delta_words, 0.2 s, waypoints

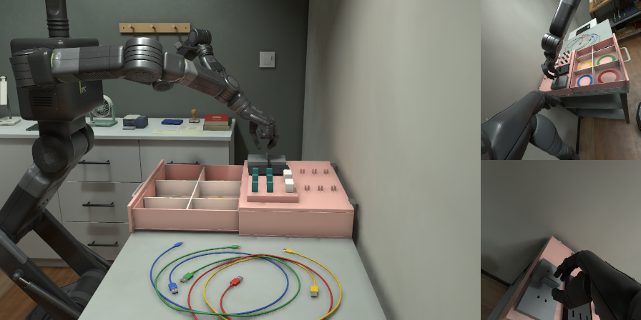R 79 371 1306, 10 99 -2, 99 -10 -9, 19, tips 15 30 125, 24 63 126, 6 64 125, -10 40 66, -21 39 59. L -114 239 1585, 0 100 0, -53 0 85, 96, tips 15 12 123, 21 -106 124, 4 -106 125, -13 -107 122, -28 -104 102. Base. Camera 1324, 0 31 95, 100 0 0

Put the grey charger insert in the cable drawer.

R right 9 down 2 away 4 ccw 3 close 1t500500500m500499500r500499500l500500500 L right 0 tipaway 0 B500500500
